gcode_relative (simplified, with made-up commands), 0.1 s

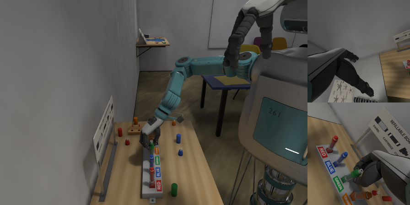R 477 -353 918, 0 0 -100, 99 -12 0, 15, tips 10 29 124, 24 59 125, 6 58 125. L 472 28 1383, 0 0 -100, -100 0 0, 96, tips 15 12 123, 21 -106 124, 4 -106 125. Base. Camera 834 252 1465, -48 -77 -43, -85 53 -1

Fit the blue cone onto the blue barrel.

T1 G91 G1 X0.0 Y-0.1 Z-1.9 A0.0 B0.0 C0.0 S1.6
T1 M100 (thumb) -13.3 -19.1 5.1
T1 M100 (index) 2.4 11.2 3.7
T1 M100 (middle) 0.2 9.3 4.1
